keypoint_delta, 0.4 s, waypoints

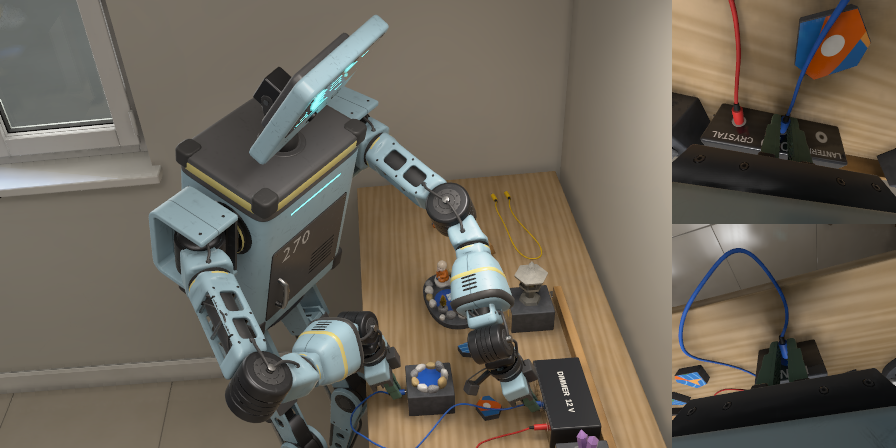R -8 1363 1194, 32 95 0, -1 0 100, 11. L 279 1363 1135, 44 90 1, -1 -1 100, 11. Base. Camera 1398, -6 60 80, 99 10 0

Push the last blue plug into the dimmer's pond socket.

R515497499494502511494501490 L511501499502498489502498510 B500500500
